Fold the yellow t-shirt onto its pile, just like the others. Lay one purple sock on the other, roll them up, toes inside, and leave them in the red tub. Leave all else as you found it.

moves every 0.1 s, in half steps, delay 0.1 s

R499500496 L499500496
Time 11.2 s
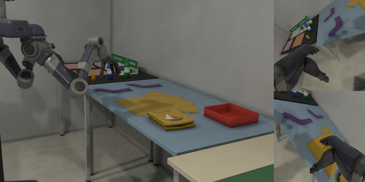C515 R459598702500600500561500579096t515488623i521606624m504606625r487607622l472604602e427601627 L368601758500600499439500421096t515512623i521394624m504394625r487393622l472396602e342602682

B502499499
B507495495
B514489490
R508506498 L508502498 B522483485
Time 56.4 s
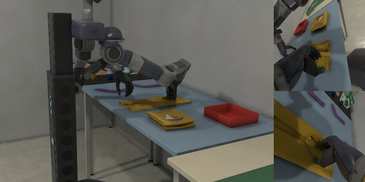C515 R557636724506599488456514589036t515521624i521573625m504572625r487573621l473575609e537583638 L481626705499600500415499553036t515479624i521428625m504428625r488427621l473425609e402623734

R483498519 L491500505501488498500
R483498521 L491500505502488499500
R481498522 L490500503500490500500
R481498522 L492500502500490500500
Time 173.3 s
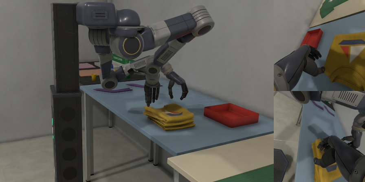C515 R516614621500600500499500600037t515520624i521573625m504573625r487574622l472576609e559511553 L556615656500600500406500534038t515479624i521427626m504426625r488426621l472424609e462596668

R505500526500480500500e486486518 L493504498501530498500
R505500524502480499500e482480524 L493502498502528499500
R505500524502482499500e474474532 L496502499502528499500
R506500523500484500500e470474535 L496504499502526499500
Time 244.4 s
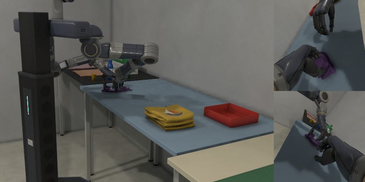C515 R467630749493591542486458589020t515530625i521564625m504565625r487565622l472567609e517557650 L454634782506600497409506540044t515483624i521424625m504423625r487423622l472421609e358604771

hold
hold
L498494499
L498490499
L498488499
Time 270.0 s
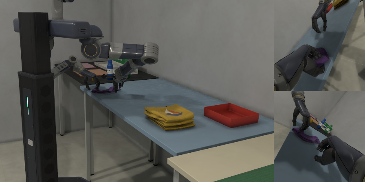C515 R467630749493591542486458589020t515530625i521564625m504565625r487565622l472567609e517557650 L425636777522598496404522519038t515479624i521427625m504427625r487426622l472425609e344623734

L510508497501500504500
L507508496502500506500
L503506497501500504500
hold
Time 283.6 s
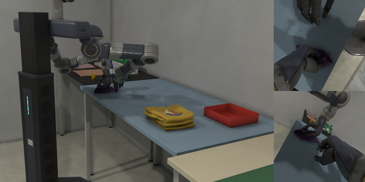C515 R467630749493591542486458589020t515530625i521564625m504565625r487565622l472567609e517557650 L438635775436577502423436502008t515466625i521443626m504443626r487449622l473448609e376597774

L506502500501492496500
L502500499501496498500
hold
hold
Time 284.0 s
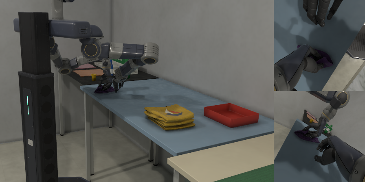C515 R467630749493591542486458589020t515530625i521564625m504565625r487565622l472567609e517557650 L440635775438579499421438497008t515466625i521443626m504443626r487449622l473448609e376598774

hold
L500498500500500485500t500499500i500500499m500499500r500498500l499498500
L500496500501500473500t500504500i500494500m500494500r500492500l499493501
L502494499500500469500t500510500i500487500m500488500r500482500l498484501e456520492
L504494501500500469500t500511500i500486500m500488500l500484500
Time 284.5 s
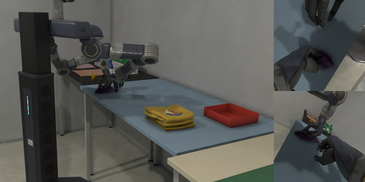C515 R467630749493591542486458589020t515530625i521564625m504565625r487565622l472567609e517557650 L440635775447585499415447497010t515467625i521442625m504441626r487447622l472445609e372601772

L506496500500500471500m500491500r501491499
L508496500501498473500r500493500l501493499
L508496500501498475500l501495499
L508496500501498475500
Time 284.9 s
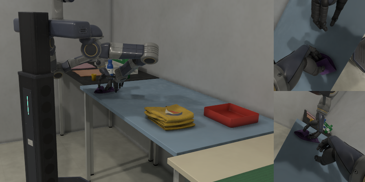C515 R467630749493591542486458589020t515530625i521564625m504565625r487565622l472567609e517557650 L443634775467595499406467497034t515477625i521428625m504429626r488431621l472429609e364606769

L506494500501498475500r500499500
L502494501502498477500l500499500
L500498500502498477500
L500500500502498477500
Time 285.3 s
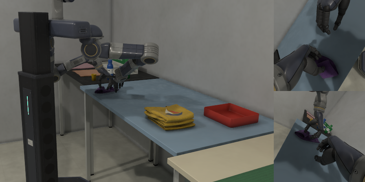C515 R467630749493591542486458589020t515530625i521564625m504565625r487565622l472567609e517557650 L445634776486599499401486495035t515478625i521428625m504428626r487428622l473426609e358611763

L502500499502498477500
L499500498500498479500
L499500498501498487500
hold
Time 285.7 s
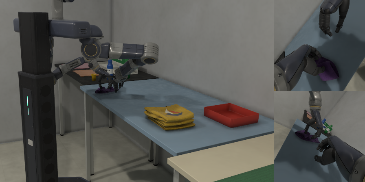C515 R467630749493591542486458589020t515530625i521564625m504565625r487565622l472567609e517557650 L446634776503600500400503494035t515478625i521428625m504428626r487428622l473426609e353617753

hold
hold
hold
L499494498498504515500t500507500i500494500m500493500r500494500l500494500
L503490495498508530500t500515500i500485500m500485500r500487500l500485500
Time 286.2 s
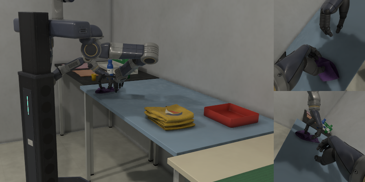C515 R467630749493591542486458589020t515530625i521564625m504565625r487565622l472567609e517557650 L446634776505600501400505493035t515478625i521428625m504428626r487428622l473426609e353618752

L503490497499508527500t500515500i500485500m500485500r500487500l501488501
L499492498500508521500r500489500
L493494498501508510500l501499500
L489498497501508502500l500498499
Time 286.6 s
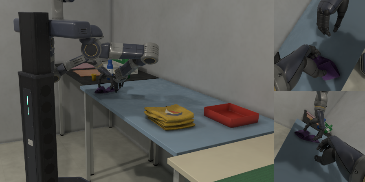C515 R467630749493591542486458590020t515530625i521564625m504565625r487565622l472567609e517557650 L446632776485599500401485499064t515493625i521413626m504413626r487414622l473412609e359610764

L482500497500510500500
L482502497500510500500
L483502499500508500500
L483502499499508498500l500501501
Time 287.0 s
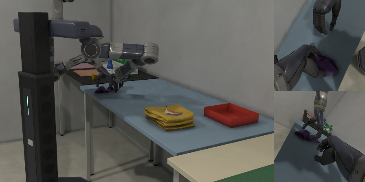C515 R467630748493591542486458589020t515530625i521564625m504565625r487565622l472567609e517557650 L443632775484599501401484506067t515494625i521412625m504412626r487411622l473410609e358610764

L483506499498508494500
L481510499499508488500l500500501
L483510499500506484500
L487512499497504482500
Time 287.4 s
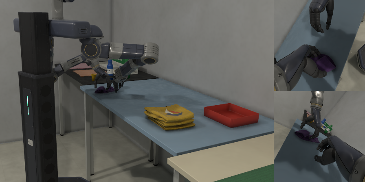C515 R467630749493591542486458589020t515530625i521564625m504565625r487565622l472567609e517557650 L440634775489599501401489513067t515494625i521412625m504412626r487411622l473411609e353613760

L489512499497502480500e476520459
L492510500496500478500
L494510500498500478500
L494512500498500478500
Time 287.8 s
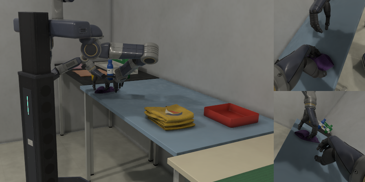C515 R467630749493591542486458589020t515530625i521564625m504565625r487565622l472567609e517557650 L438636775505600499401505514067t515494625i521412625m504412626r487411622l473412609e348618750

L496506499498500486500
hold
hold
hold
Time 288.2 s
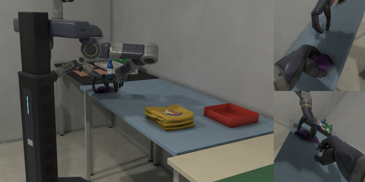C515 R467630748493591542486458589020t515530625i521564625m504565625r487565622l472567609e517557650 L438638775516599498402516514067t515494625i521412625m504412626r487411622l473412609e347621742

L496500499499500498500t500494500i500508500m500509500r500508500l499506500
L491498498499500496500t500490500i500512500m500512500r500511500l499509500
L489498499499500496500i500512500m500512500r500511500l500509499
L492500500499500496500t500490500i500511500r500511500l500509499
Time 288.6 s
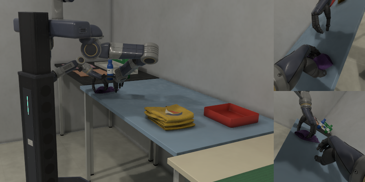C515 R467630749493591542486458589020t515530625i521564625m504565625r487565622l472567609e517557650 L437638775517599498402517514056t515490625i521419626m504419626r487418622l472418610e347621741

L494500500t500491500i500505500m500506500r500506500l500504500
L492500500t500501500i500501500m500502500r500507500l500507500
L492500500t501489497i499508498m501507498r500508500l500508500
L494500500t502478494i499515497m501510498r500508500l500509500
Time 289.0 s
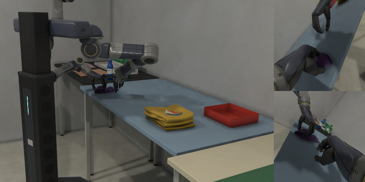C515 R467630749493591542486458589020t515530625i521564625m504565625r487565622l472567609e517557650 L436638776518598497403518514037t515480625i521428626m504428626r487428622l472426609e347622739

L494498500t502475494i499515497m500510498
L493498498t501487497m500506499r500504499l500504500
L493498498501500502500t500499500i500503500m500504500r500506500l500505500
L494498500t499504502i500502501r500506500l500505500
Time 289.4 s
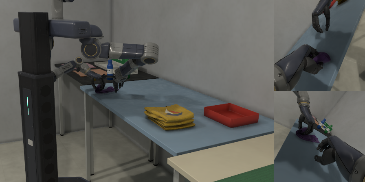C515 R467630749493591542486458589020t515530625i521564625m504565625r487565622l472567609e517557650 L435638776518598497403518514007t516461620i520440623m504437624r487436622l472435609e347622738

L498498499501500504500t499505502i500501501m500502501r500505500l500505500
L500496500501500504500t499505502r500504500
Lm500502500r500504500l500503500
Lt500502501m500502500l500503500
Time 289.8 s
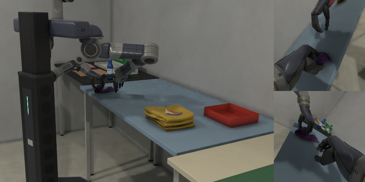C515 R467630749493591542486458589020t515530625i521564625m504565625r487565622l472567609e517557650 L434638776516599498402516514012t515467623i520441624m504440625r487442622l472440609e346622740

Lt500502501i501500501
hold
L499500498501498502500r500501500l501501500
L501498498502496514500i500501500r500502500l501502500
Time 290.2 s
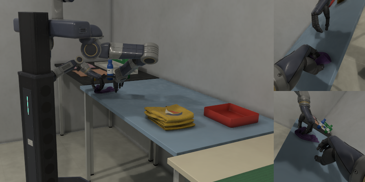C515 R467630749493591542486458589020t515530625i521564625m504565625r487565622l472567609e517557650 L434638776515599498402516514014t515470624i521441625m504441625r487445622l472443609e346622740

L503494497503494526500m500501501
L503492497502490531500
L505494496502490531500
L506494498502490531500t500499500i500501500m500501500r500501500l500501500
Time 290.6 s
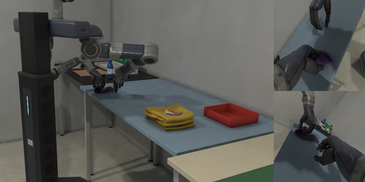C515 R467630749493591542486458589020t515530625i521564625m504565625r487565622l472567609e517557650 L434637776496600500400496508013t515470624i521442625m504442626r487447622l473445609e348618749

L506494498502490531500
L506496498502490531500
L506496500502488529500t500499500i500501500m500501500r500501500l500501500
L506496500500488529500
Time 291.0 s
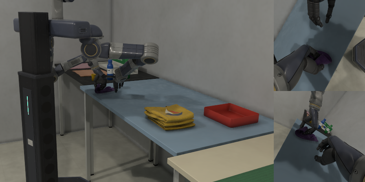C515 R467630749493591542486458589020t515530625i521564625m504565625r487565622l472567609e517557650 L435636776472596500404472500012t515470624i521442625m504443626r487448622l473446609e355612762

L506498498500490529500t500499500
L506500498498490530500i500501500m500501500r500501500
L506500500498488530500t500498500l500501500
L507498502497488528500i500501500
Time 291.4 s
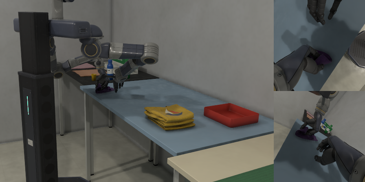C515 R467630749493591542486458589020t515530625i521564625m504565625r487565622l472567609e517557650 L436635776451587495413451492011t515469624i521443625m504444626r487448622l473447609e365605770

L507498502497490526500i500501500m500501500r500501499
L504498499498494515500i500502500r500502499l500501500
Lt500498500m500502500e507490509
Lr500501500l500501500
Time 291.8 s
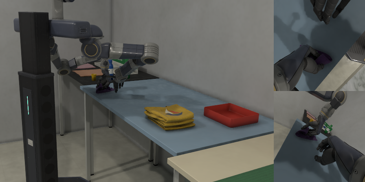C515 R467630749493591542486458589020t515530625i521564625m504565625r487565622l472567609e517557650 L437635776439579490422438488009t515469625i521444626m504444626r487450621l473448609e374600773

Lr500501500l500501500
Lt500497499i500502499m500502499r500501500l500501500
Lr500502500l500501500
Li500502500l500501500
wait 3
L500498500503500489500
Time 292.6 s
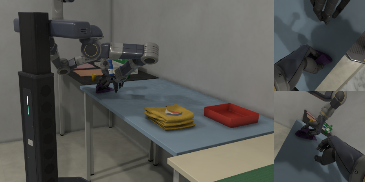C515 R467630749493591542486458589020t515530625i521564625m504565625r487565622l472567609e517557650 L437635776439579491422439488007t515468624i521446626m504446625r487452621l472450609e374599774

L500496500504500478500t500499500i500498500m500498500r500495501l499496501
L500494500503500474500t500505500i500490500m500490500r500486501l498486501
L502494499505500472500t500510500i500484500m500483500r499475502l500482501
L504496499505500474500t500510500r500483500l500482500
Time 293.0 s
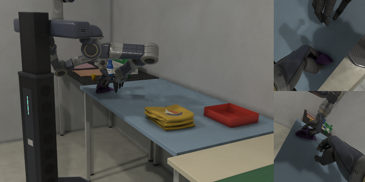C515 R467630749493591542486458589020t515530625i521564625m504565625r487565622l472567609e517557650 L438634776450587493414450487011t515469625i521443626m504443625r487447622l471446610e368602772

L504496499504500476500i500490500m500490500r501491499l501490499
L504496499503500474500m500496500r501496498l501494499
L504496501503498474500l501496499
L504496501504500476500r500497500
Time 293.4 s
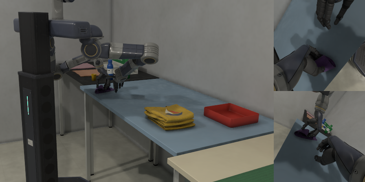C515 R467630749493591542486458589020t515530625i521564625m504565625r487565622l472567609e517557650 L440634776469595495406469486035t515478625i521428626m504428625r488430622l472428610e361608767

L504496499504500476500
L504498499504500476500
L502500499504500476500
L502500499503500474500
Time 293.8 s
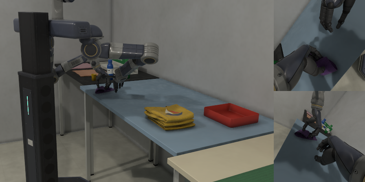C515 R467630749493591542486458589020t515530625i521564625m504565625r487565622l472567609e517557650 L442634777487599498402487485036t515479625i521428626m504427625r488427622l472425609e355614759

L502500499504500476500
L500500500503500487500
hold
hold
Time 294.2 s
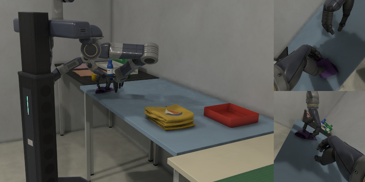C515 R467630748493591542486458589020t515530625i521564625m504565625r487565622l472567609e517557650 L443634777503600500401503485036t515479625i521428626m504427625r488427622l472425609e351619750

hold
L499506498497498513500
L502512499497496526500
L502512501495496528500
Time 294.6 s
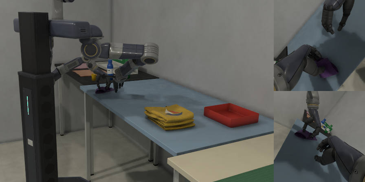C515 R467630749493591542486458589020t515530625i521564625m504565625r487565622l472567609e517557650 L443634777499600499401499484036t515479625i521428626m504427625r488427622l472425609e352618752

L502510501495496526500
L502506499497498518500
L502504499499500511500
L504502499
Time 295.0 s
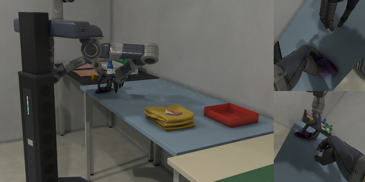C515 R467630749493591542486458590020t515530625i521564625m504565625r487565622l472567609e517557650 L443637777480598496404480482036t515479625i521428626m504427625r488427622l472425609e358612761

L507500496
L511500495
L515498496500502500500
L519498495500504500500
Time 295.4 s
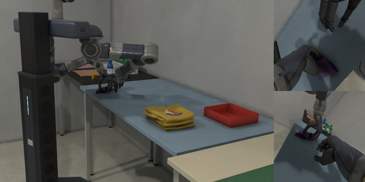C515 R467630749493591542486458589020t515530625i521564625m504565625r487565622l472567609e517557650 L445637777478597496404477482036t515479625i521428626m504428625r488427622l472425609e361611763

L523500494e516486514
L521500494500502500500
L519498493500504500500
L519498495
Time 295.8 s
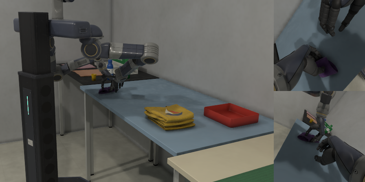C515 R467630749493591542486458589020t515530625i521564625m504565625r487565622l472567609e517557650 L450637776477597496404477484036t515479625i521428626m504428625r488427622l472425609e364609766

L519500495
L519500495500502500500
L519498495
L519498495501502498500
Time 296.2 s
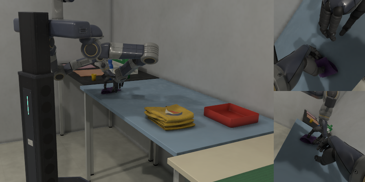C515 R467630749493591542486458589020t515530625i521564625m504565625r487565622l472567609e517557650 L455637774477597497404477486036t515479625i521428626m504428625r488427622l472425609e368607767

L519500493499502498500
L519500495500502500500
L519498495
L512498497500502500500
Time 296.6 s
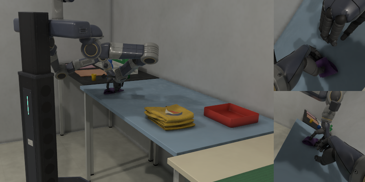C515 R467630748493591542486458589020t515530625i521564625m504565625r487565622l472567609e517557650 L459637773477597497403477488036t515479625i521428626m504428625r488427622l472425609e372605768

hold
hold
hold
L498494499499502511500t500507500i500493500m500493500r500493500l500493500
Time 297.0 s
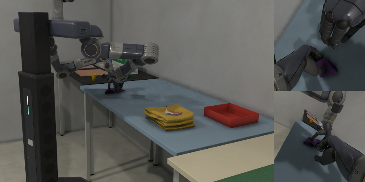C515 R467630748493591542486458589020t515530625i521564625m504565625r487565622l472567609e517557650 L461637773477597497403477489036t515479625i521428626m504428625r488427622l472425609e374605768

L497490497498504523500t500512500i500488500m500488500r500488500l501490500
L498486499499504525500
L493484498498504521500
L489486499499506517500l500497500
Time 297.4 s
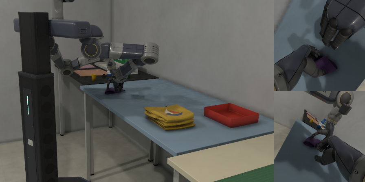C515 R467630749493591542486458589020t515530625i521564625m504565625r487565622l472567609e517557650 L460635773462593497408462491058t515489625i521417626m504417625r488416622l473416609e380600771

L484488500500506515500
L479488500499506513500
L477488498499506511500
L475490499500506506500
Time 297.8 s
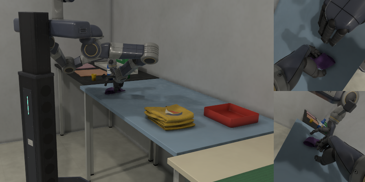C515 R467630748493591542486458589020t515530625i521564625m504565625r487565622l472567609e517557650 L456632773452588498412452496060t515491625i521416626m504416625r488415622l473413609e384596773

L475490501501508502500
L475490501500508500500
L477490498499508498500
L475488499498508494500
